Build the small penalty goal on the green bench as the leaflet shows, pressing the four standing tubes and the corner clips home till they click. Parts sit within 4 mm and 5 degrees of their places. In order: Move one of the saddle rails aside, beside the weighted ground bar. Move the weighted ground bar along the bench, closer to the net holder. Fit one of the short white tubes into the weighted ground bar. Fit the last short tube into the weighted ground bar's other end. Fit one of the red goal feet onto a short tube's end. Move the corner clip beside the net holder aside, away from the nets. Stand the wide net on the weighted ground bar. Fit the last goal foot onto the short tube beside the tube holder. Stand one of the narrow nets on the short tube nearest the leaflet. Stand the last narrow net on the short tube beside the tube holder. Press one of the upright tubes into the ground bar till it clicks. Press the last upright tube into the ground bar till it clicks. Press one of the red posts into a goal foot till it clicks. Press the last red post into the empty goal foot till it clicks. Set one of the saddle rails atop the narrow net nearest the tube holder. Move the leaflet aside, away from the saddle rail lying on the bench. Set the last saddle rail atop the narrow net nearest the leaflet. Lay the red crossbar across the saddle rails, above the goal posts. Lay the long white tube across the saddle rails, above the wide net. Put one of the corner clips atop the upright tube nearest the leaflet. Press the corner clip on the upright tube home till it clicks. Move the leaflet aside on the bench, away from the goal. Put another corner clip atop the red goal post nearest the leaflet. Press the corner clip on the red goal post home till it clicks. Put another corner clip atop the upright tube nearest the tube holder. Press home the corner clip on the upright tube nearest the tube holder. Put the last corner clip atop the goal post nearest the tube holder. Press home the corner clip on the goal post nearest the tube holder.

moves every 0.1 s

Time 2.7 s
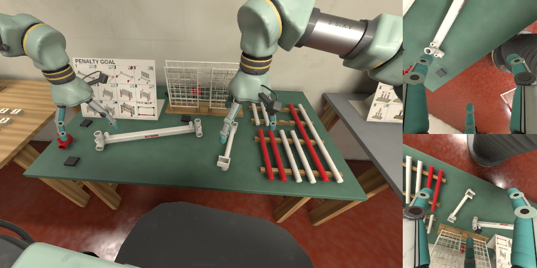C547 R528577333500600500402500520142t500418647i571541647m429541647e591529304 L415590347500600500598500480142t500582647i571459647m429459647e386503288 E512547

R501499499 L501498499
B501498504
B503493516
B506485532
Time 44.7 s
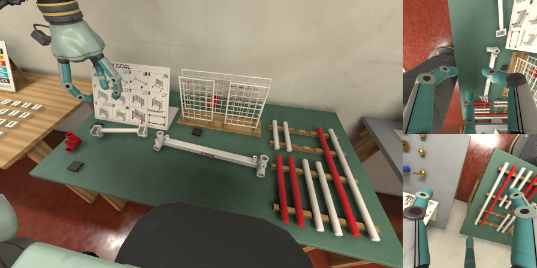C546 R681565311500600500408500540142t500418647i571541647m429541647e631524263 L440557340500600500474500597052t500534647i529483647m471483647e386527307 E512547

B501500550
B501501560
B501501569
B500501574
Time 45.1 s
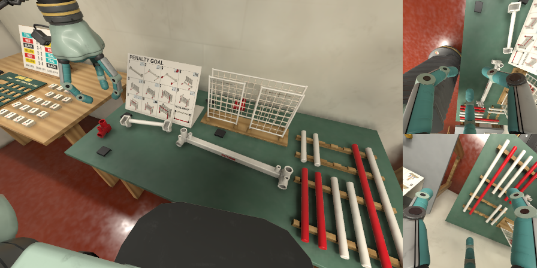C547 R681564311500600500408500540142t500418647i571541647m429541647e632524261 L440557340500600500474500597052t500534647i529483647m471483647e387527308 E512547

B500501576
B500501574
B501500569
B501500560
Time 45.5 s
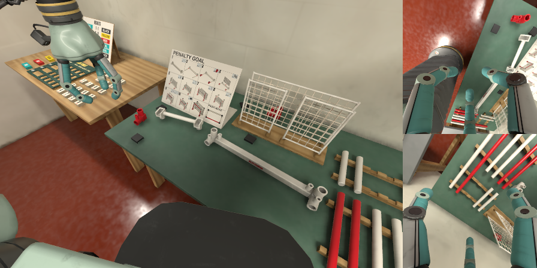C546 R682564311500600500408501540142t500418647i571541647m429541647e632524262 L440557340501600500474500597052t500534647i529483647m471483647e387527308 E512547

B501500549
B500501536
B500500521
hold
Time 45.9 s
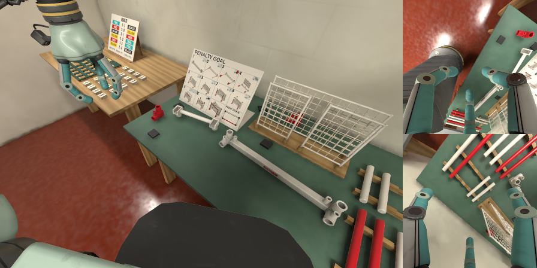C547 R682564311501600499408501540142t500418647i571541647m429541647e632524264 L440557340501600500474500597052t500534647i529483647m471483647e385527305 E512547

L500498498
hold
hold
hold
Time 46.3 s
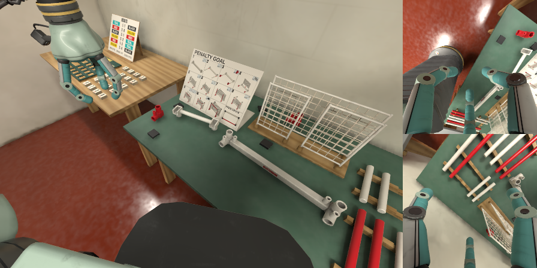C546 R681565311500600500408500540142t500418647i571541647m429541647e631524265 L440557340500600500474500597052t500534647i529483647m471483647e385527305 E512547

hold
hold
hold
E499500
E484501
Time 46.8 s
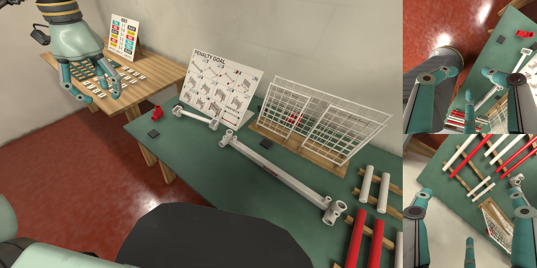C546 R681564311500600500408500540142t500418647i571541647m429541647e631524265 L440557340500600500474500597052t500534647i529483647m471483647e385527305 E511547

E455502
E421503
E397504
E392504
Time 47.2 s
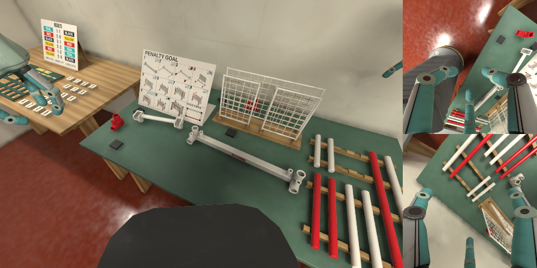C547 R647564363500600500400500509142t500418647i571541647m429541647e614524304 L408557315500600500445500584052t500534647i529483647m471483647e367526265 E493547

E408504
E440502
hold
hold
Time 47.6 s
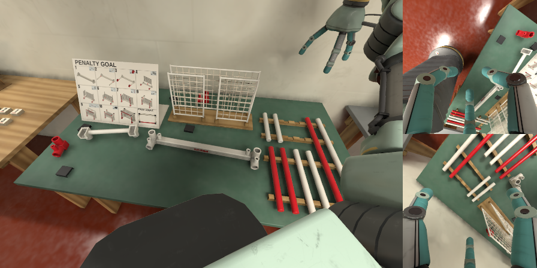C548 R608564397500600500401500483142t500418647i571541647m429541647e591524331 L390557289501600500425500567052t500534647i529483647m471483647e363526230 E478548

hold
hold
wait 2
R495504497500492500500t500504500i497498500m503498500
R491511496500484500500t500512500i490494500m510494500
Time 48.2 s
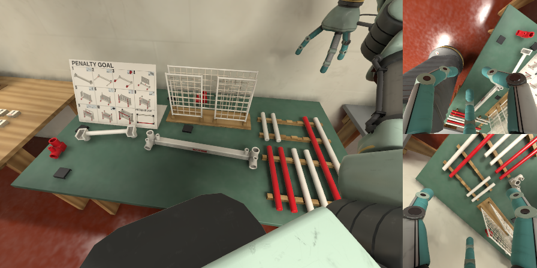C548 R606564397501600500402500480142t500419647i570540647m430540647e591524331 L389557288501600500425500566052t500534647i529483647m471483647e363526229 E478548

R486520496500472500500i490494500m510494500
R482526496500463500500t500510499i491495499m509495499
R480531496500457500500t500506500i491495500m509495500
R480534496500454501500t500505500i490495500m510495500
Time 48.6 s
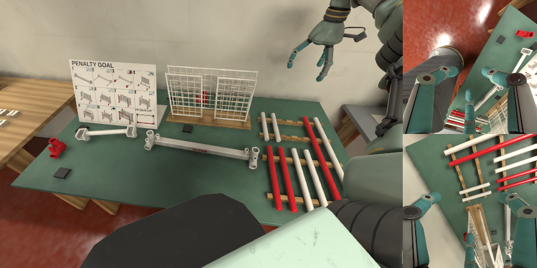C548 R600575397501600500422501438114t500433647i556532647m444532647e599528328 L389557288501600500425500566052t500534647i529483647m471483647e363526229 E478548

R481535496500454501500t500505500i490494500m510494500
R483536496500454501500t500506500i490494500m510494500
R484537497500454501500t500508500i490494500m510494500
R485537497500454501500t500508500i490494500m510494500
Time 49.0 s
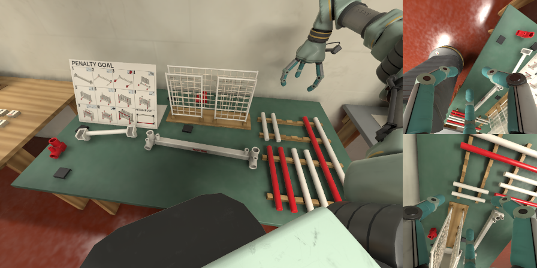C548 R594588396500600499468500405091t500442647i544525647m456525647e603534326 L389557288501600500425500566052t500534647i529483647m471483647e363526229 E478548

R485538497500453501500t500509500i490494500m510494500
R486538497501453500500t500509500i490494500m510494500
R488538497501453500500t500509500i489494500m511494500
R488538497501454500500t500510500i489494500m511494500
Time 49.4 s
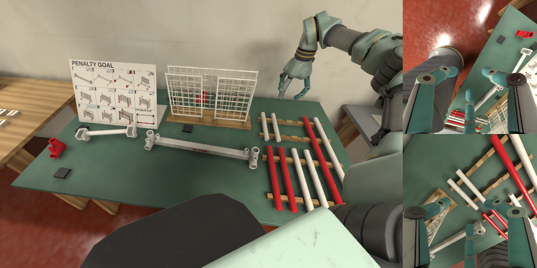C548 R589602396501600500525500403065t500453647i532518647m468518647e605540326 L389557288501600500425500566052t500534647i529483647m471483647e363526229 E478548

R489538497500454501500t500512500i495497500m505497500
R489538498500454501500t500512500i496498500m504498500
R489538498500453501500t500512500i498499500m502499500
R489538498501453500500t500506498i490494497m510494497
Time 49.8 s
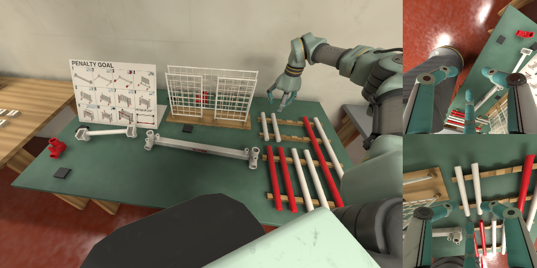C548 R586615395500600500568500427049t500466647i527516647m473516647e604546328 L389557288501600500425500566052t500534647i529483647m471483647e363526229 E478548

R490538497501454500500t500503500i499499500m501499500
R491536497500457500500t500502500
R492530498500464500500
R494522498500472500500
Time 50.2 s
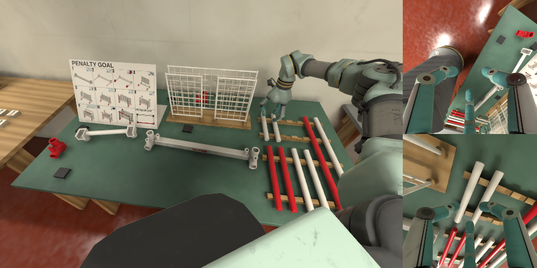C548 R582628395500600499596500472043t500470646i525514647m475514647e602551329 L389557288501600500425500566052t500534647i529483647m471483647e363526229 E478548

R496512499501483500500
hold
hold
hold
hold
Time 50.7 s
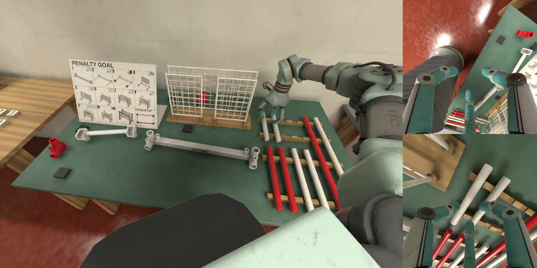C548 R581631395500600500599500486043t500470646i526515647m474515647e602553330 L389557288501600500425500566052t500534647i529483647m471483647e363526229 E478548

hold
hold
R501498500
hold
R500498499
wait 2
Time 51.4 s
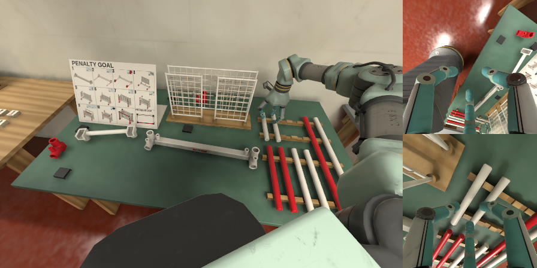C548 R582631395500600500599500486043t500470646i526515647m474515647e602553330 L389557288501600500425500566052t500534647i529483647m471483647e363526229 E478548

hold
R500507499
R500515500500500501500
R500524500
R500526500
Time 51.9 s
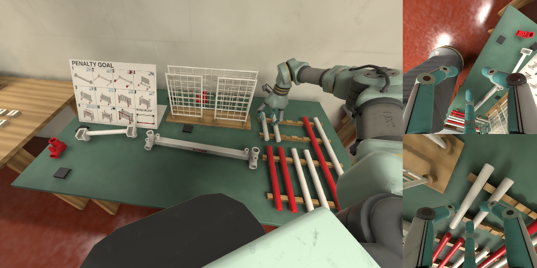C548 R582636395500600500599500486043t500470646i526515647m474515647e600555330 L389557288501600500425500566052t500534647i529483647m471483647e363526229 E478548

R500525499
R500521498
R500513498
R500505498500500500500
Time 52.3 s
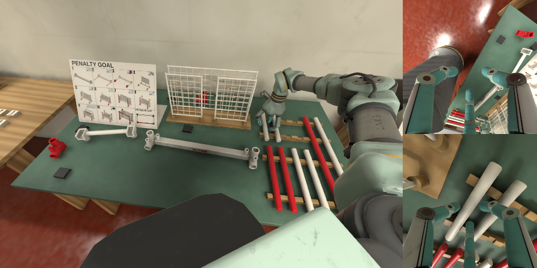C548 R582644395499600500599501486043t500470646i526515647m474515647e599560331 L389557288501600500425500566052t500534647i529483647m471483647e363526229 E478548

R500500499
hold
hold
Rt500504500i496498500m504498500
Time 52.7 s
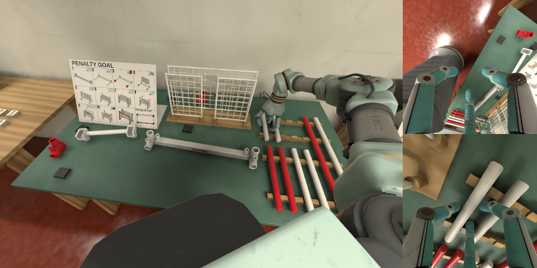C548 R582645395499600500599501486043t500470646i526515647m474515647e598560331 L389557288501600500425500566052t500534647i529483647m471483647e363526229 E478548

Ri495497500m505497500
Rt500504500
Rt500504500i495497500m505497500
Rt500504500i495497500m505497500
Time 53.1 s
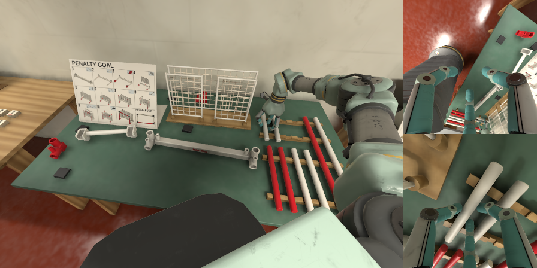C548 R582645395499600500599501486031t500476646i520511647m480511647e598560331 L389557288501600500425500566052t500534647i529483647m471483647e363526229 E478548

Rt500504500i495497500m505497500
Rt500499500i495497500m505497500
Rt500499500i500500499m506497500
Rm506496499
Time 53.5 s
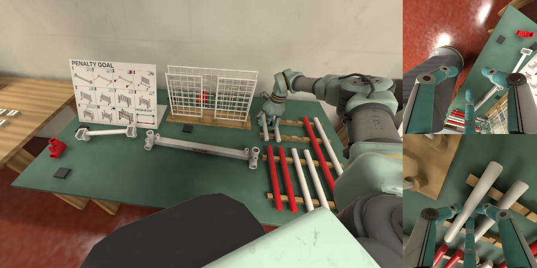C548 R582645395499600500599501486026t500475647i517510647m485509648e598560331 L389557288501600500425500566052t500534647i529483647m471483647e363526229 E478548

Rt500506498i494496497m505497497
Rt500514495i483490492m514491491
Rt500521490i475485485m523486483
Rt500523489i478485485m522485483
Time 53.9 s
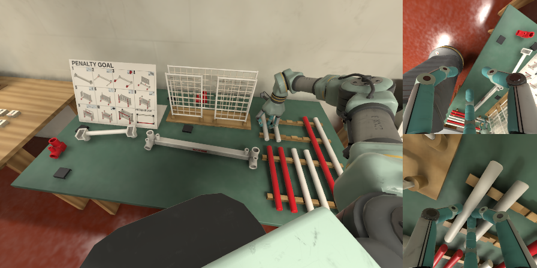C548 R582645395499600500599501486012t500477646i506507643m494507643e598560331 L389557288501600500425500566052t500534647i529483647m471483647e363526229 E478548

Ri483486487m517486487
Ri483487487m516487487
hold
hold
R500486498
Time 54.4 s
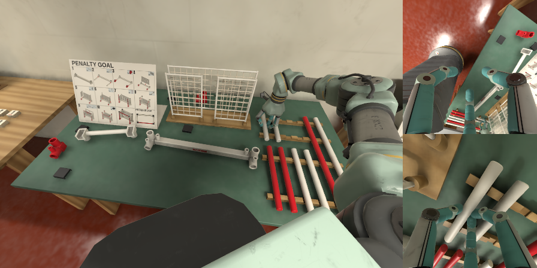C548 R582645395499600500599501486011t500477646i506507643m495507643e598560331 L389557288501600500425500566052t500534647i529483647m471483647e363526229 E478548

R500472497
R499454489
R499442479500501500500
R499434470500502500500
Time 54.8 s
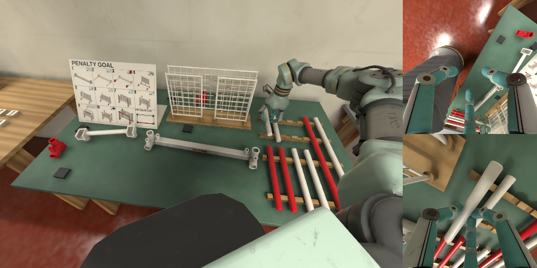C548 R582632392499600500599501486011t500477646i506507643m495507643e604553328 L389557288501600500425500566052t500534647i529483647m471483647e363526228 E478548

R499431466500503500500
R497431465
R493432465499502499500e518475480
R479439466499502499500e509475487
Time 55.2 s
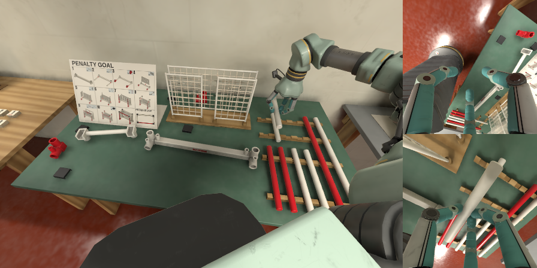C548 R581608381500600501599501483011t500477646i506507643m495507643e614543318 L389557288501600500425500566052t500534647i529483647m471483647e363526229 E478548

R463450468499502499500
R445470474499502500500
R433489480
R427504486499501500500
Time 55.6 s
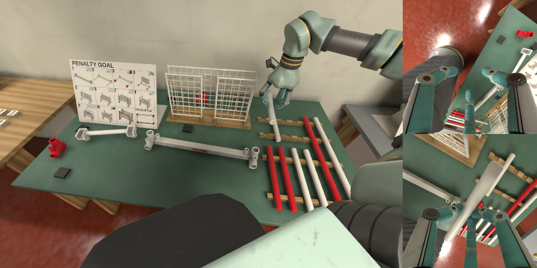C548 R564596372500600501598500481011t500477646i506507643m495507643e612537320 L389556288501600500425500566052t500534647i529483647m471483647e363526229 E478548

R426512489
R426514491
R426515491
R426515491
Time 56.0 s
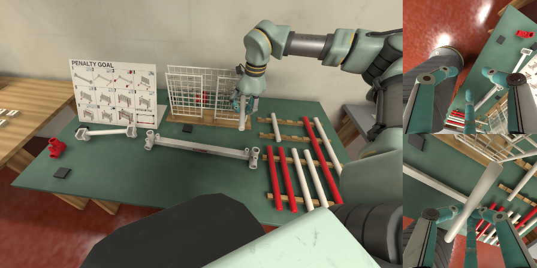C548 R538601369501600500598499480011t500477646i506507643m495507643e597537331 L389557288500600500425500566052t500534647i529483647m471483647e363526229 E478548

R426515490
R426515491
R427515491500501501500
R427515491
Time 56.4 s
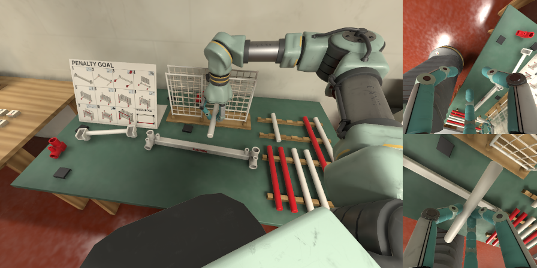C548 R512607366501600500598499480011t500477646i506507643m495507643e577539341 L389557288501600500425500566052t500534647i529483647m471483647e363526229 E478548

R427515491
R427515491
R427515491
R428515491
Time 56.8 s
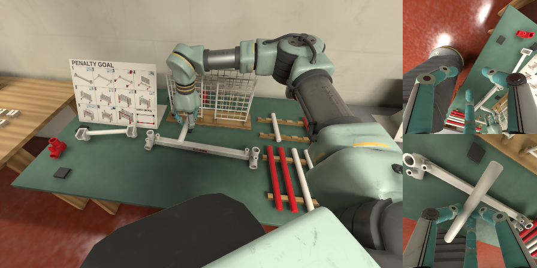C548 R489612363501600500598499480011t500477646i506507643m495507643e553543345 L389557288501600500425500566052t500534647i529483647m471483647e363526229 E478548

R428515490
R431517486
R435521480
R443525472
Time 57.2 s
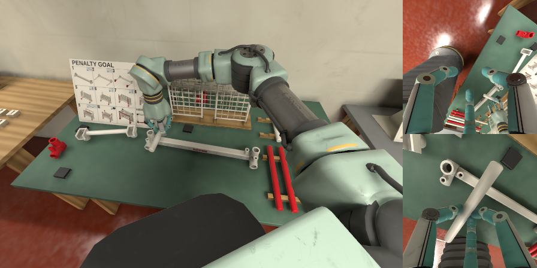C548 R461619359501600499598499480011t500477646i506507643m495507643e529548343 L389557288501600500425500566052t500534647i529483647m471483647e364526229 E478548

R450529466
R459532460
R466534457
R472536458
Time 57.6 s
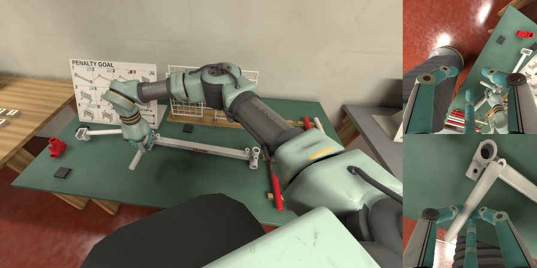C548 R445630346501600500598499480011t500477646i506507643m495507643e513557338 L390557288501600500425500566052t500534647i529483647m471483647e364526229 E478548

R477536463
R486535475
R494531486
R499520495500501500500
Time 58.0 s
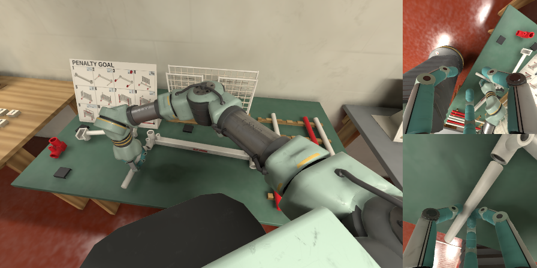C548 R438643336500600500598500480011t500477646i506507643m495507643e507566333 L390557288501600500425500566052t500534647i529483647m471483647e364526229 E478548

R501509498
hold
hold
hold
hold
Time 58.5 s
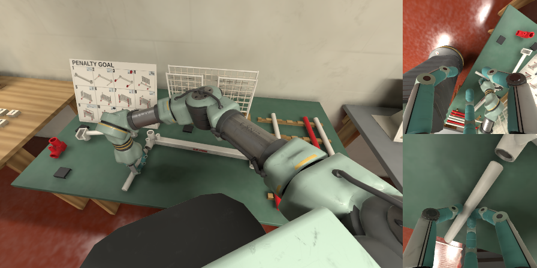C548 R438646336501600500598499479011t500477646i506507643m495507643e506567333 L390557288501600500425500566052t500534647i529483647m471483647e364526229 E478548

hold
R503499501
hold
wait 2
R503499503
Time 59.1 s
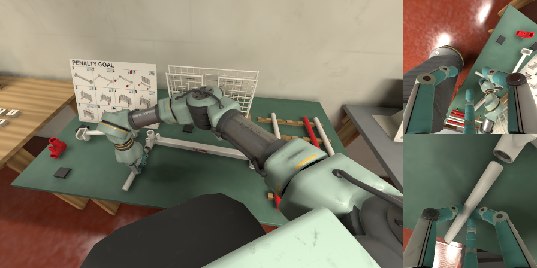C548 R438646336501600500598499479011t500477646i506507643m495507643e506567333 L390557288501600500425500566052t500534647i529483647m471483647e364526229 E478548

R504500506
R504500508
R504499508
R503499507
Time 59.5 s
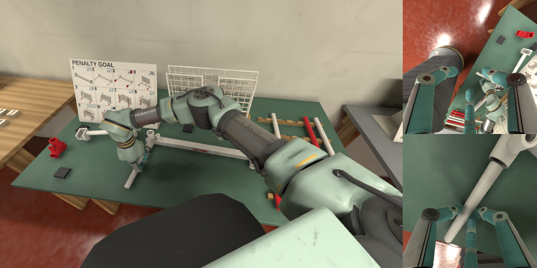C548 R439647338501600500598499479011t500477646i506507643m495507643e507568333 L390557288501600500425500566052t500534647i529483647m471483647e364526229 E478548

R503498506
R502498504
hold
hold
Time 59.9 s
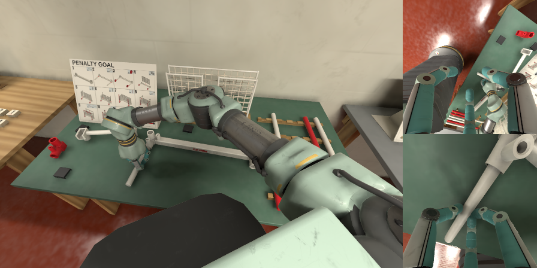C548 R440646340501600500598499479011t500477646i506507643m495507643e507568333 L390557288501600500425500566052t500534647i529483647m471483647e364526229 E478548

hold
R502499504
R503499509
R504499512499500501500
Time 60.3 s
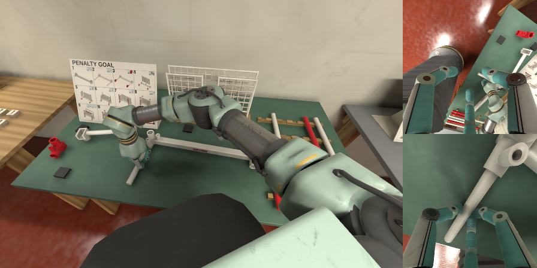C548 R440647342501600500598499479011t500477646i506507643m495507643e507568333 L390557288501600500425500566052t500534647i529483647m471483647e364526229 E478548

R504499513
R504499513
R504498512
R504498508
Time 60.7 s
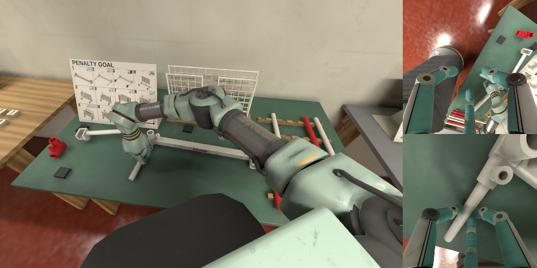C548 R441647347500600499598500479011t500477646i506507643m495507643e508568334 L390557288501600500425500566052t500534647i529483647m471483647e364526229 E478548

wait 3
Ri484487487m516487487
Rt500515493i492492493m508492493
Rt500503498i507501501m492501501
Rt500494500i519507504m481507504
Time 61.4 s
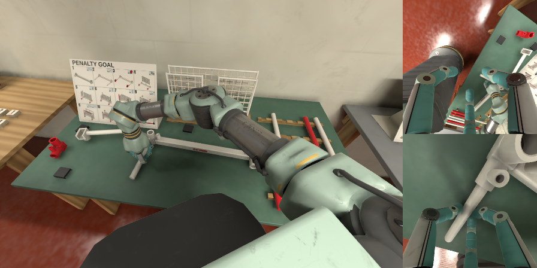C548 R441647348500600499598500479013t500477646i507508643m494508643e508568334 L390557288501600500425500566052t500534647i529483647m471483647e364526229 E478548

Rt500493500i521508504m479508504
Rt500493500i520508503m480508503
Rt500497500i508504501m492504501
Ri501501500m498501500
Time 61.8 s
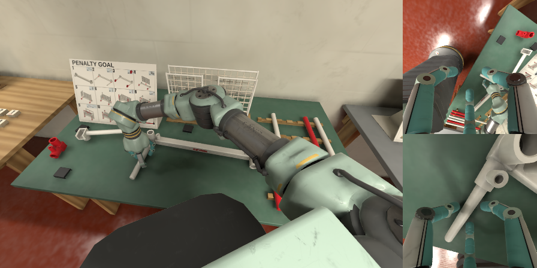C548 R441647348500600499598500479048t500469646i528516647m472516647e508568334 L390557288501600500425500566052t500534647i529483647m471483647e364526229 E478548

Ri498499500m502499500
hold
R501497499
R501486499
R504473499
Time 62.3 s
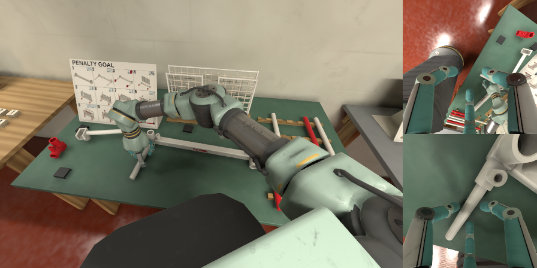C548 R441646348500600499598500479045t500469646i526515647m474515647e508567334 L390557288501600500425500566052t500534647i529483647m471483647e364526229 E478548

R522466501
R543468503
R563475504
R573481505
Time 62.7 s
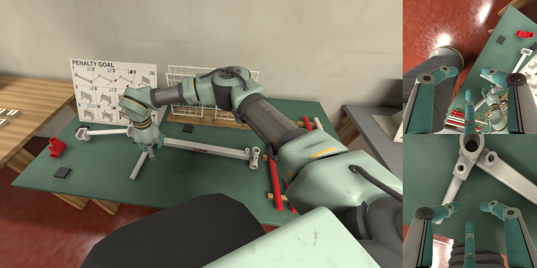C548 R456634349499600499598500479045t500469646i526515647m474515647e522559341 L390557288501600500425501566052t500534647i529483647m471483647e364526229 E478548

R577485505e574490517
R578486505
R578486504
R579486504
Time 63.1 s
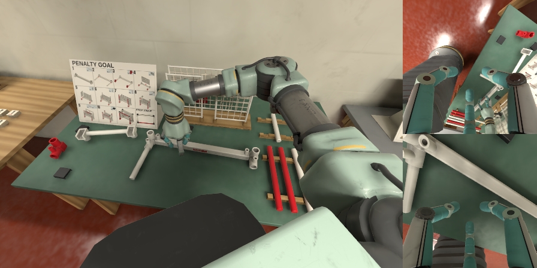C548 R483630351499600499598501479045t500469646i526515647m474515647e548555346 L389557288501600500425501566052t500534647i529483647m471483647e363526229 E478548

R579486504
R579487505
R578488506
R578490508500499499500
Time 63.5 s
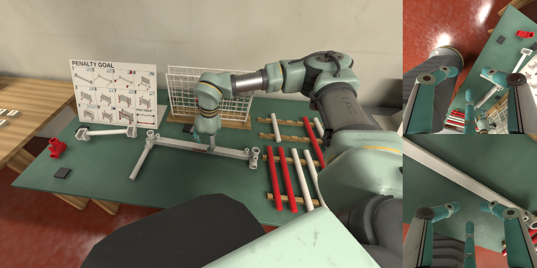C548 R510626353499600499598501479045t500469646i526515647m474515647e575551342 L389557288501600500425500566052t500534647i529483647m471483647e363526229 E478548

R577494511
R577497515500499499500
R575502519500499499500
R574506522500498499500
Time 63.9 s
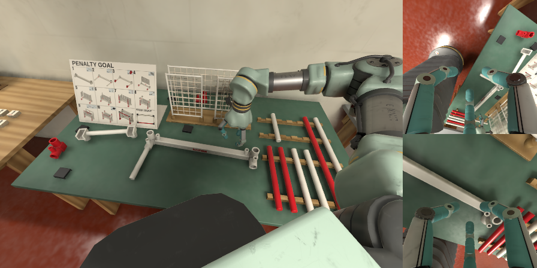C548 R534625358500600499598500480045t500469646i526515647m474515647e598549332 L389557288501600500425500566052t500534647i529483647m471483647e363526229 E478548

R573510525
R573512526500497500500
R572512527501497500500
R572512528
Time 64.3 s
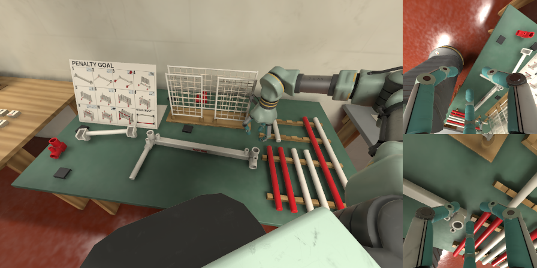C548 R562630368500600499599500484045t500469646i526515647m474515647e611551323 L389557288501600500425500566052t500534647i529483647m471483647e363526229 E478548

R569510531501498499500
R566507535501498499500
R559503541
R552500545
